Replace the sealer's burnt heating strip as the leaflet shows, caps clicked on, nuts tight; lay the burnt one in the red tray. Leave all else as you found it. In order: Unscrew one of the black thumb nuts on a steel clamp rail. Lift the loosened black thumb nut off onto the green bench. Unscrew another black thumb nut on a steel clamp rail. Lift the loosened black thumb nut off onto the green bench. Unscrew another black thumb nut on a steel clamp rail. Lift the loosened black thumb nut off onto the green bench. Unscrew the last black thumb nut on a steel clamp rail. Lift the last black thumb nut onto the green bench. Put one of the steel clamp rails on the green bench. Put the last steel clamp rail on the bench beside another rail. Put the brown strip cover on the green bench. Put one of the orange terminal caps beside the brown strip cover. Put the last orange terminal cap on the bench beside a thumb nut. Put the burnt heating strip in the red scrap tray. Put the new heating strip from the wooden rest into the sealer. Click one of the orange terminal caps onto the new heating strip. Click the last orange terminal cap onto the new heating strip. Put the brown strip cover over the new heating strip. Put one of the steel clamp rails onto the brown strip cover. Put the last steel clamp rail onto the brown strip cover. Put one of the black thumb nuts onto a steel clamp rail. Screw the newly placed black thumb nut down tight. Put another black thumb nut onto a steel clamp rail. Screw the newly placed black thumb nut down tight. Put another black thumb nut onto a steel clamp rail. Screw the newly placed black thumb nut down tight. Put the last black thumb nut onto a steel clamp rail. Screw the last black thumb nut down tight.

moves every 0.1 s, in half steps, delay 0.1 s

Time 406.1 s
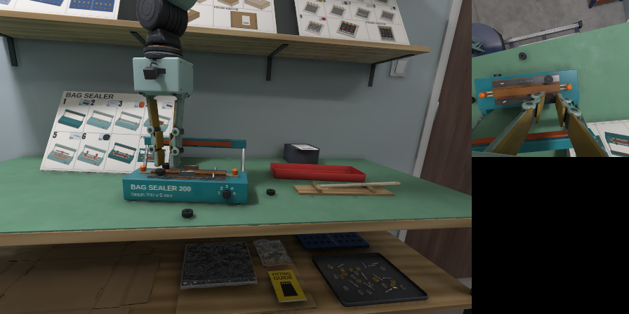C513 R451530393499600500405499530031e528368347

R500500500500580500500
R500500500500580500500
R500500500500578500500
R500500500500578500500
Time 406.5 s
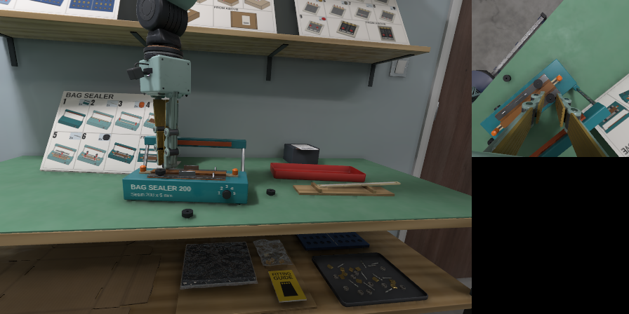C513 R451530393499600500439499579031e528368347

R500500500498580499500
R498500499498580499500
R500500500500580500500
R500500500500578500500
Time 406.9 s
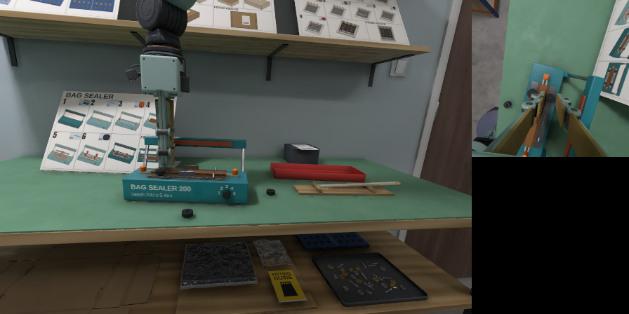C513 R451530393500600500495500600031e527368347

R500500500500578500500
R500500500500580500500
R500500500500580500500
R500500500500578500500
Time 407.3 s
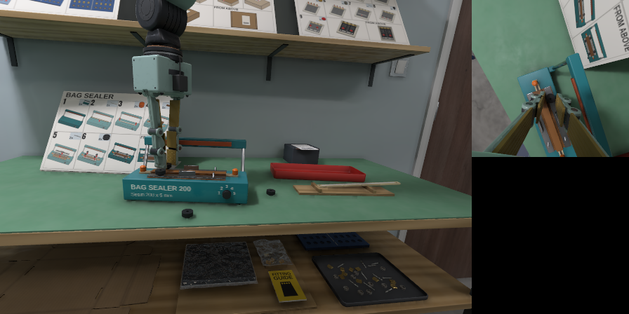C513 R451530393500600500552500585031e527368347

R500500500500578500500
R500500500500580500500
R500500500500580500500
R500500500500580500500
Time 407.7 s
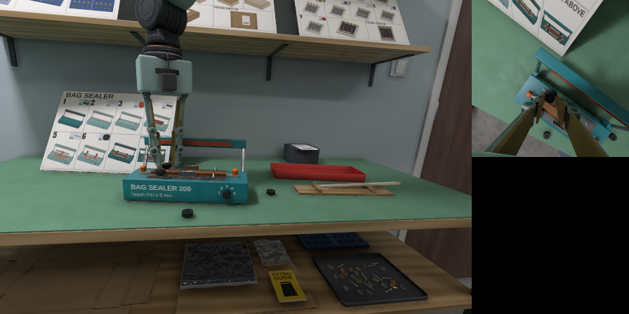C513 R451530393500600500591500540031e527368347

R500500500500578500500
R500500500499578502500
R500500500499580502500
R500500500500580500500
